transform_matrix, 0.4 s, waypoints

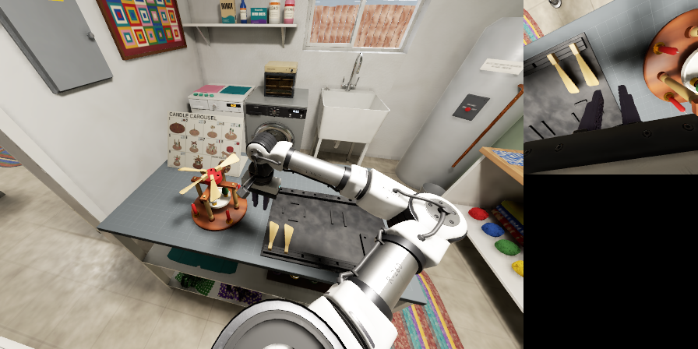R 618 102 976, 0 2 -100, 16 99 2, 24. Base. Camera 252 18 1441, 73 16 -66, 21 -98 0
matrix: -0.987 0.160 0.002 0.618 0.160 0.987 0.022 0.102 0.001 0.022 -1.000 0.976; gripper: 0.024
base: 0.000 0.000 0.000

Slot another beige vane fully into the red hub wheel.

matrix: -0.999 -0.007 -0.034 0.564 -0.007 1.000 0.011 -0.005 0.034 0.011 -0.999 0.890; gripper: 0.027
